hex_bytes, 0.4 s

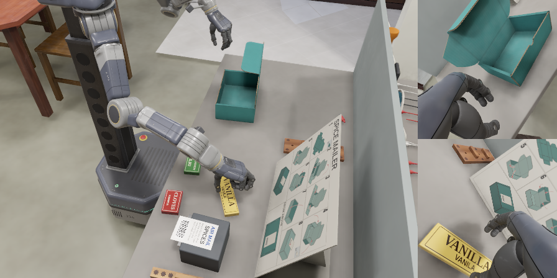R 62 891 661, 2 99 -11, 99 0 16, 72, tips 15 3 124, 23 90 125, 6 90 125, -10 40 66, -21 39 59. L 36 805 1354, 0 100 0, -77 0 64, 31, tips 15 -24 124, 23 -70 125, 6 -70 125, -10 -41 66, -22 -39 60. Base. Camera 942, -1 72 70, 100 1 0

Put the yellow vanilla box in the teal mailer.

87774B7F68088538043F98008008008008008008008008008008008008008008007FB804802800800800ACF800800800800800800800800800800800800800800800800800800
